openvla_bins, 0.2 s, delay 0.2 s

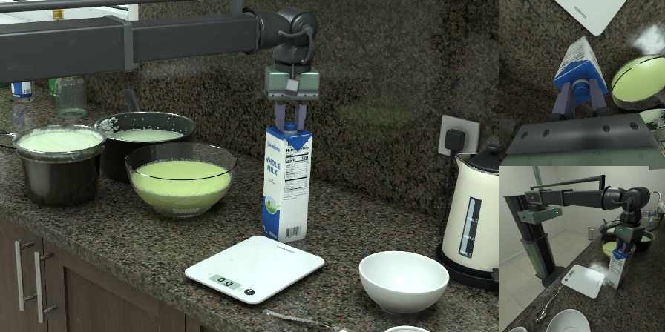R 78 -85 1557, -4 94 34, -99 1 -14, 26. Camera 689, 3 -94 -34

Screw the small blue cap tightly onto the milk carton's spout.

128 128 128 128 128 128 153
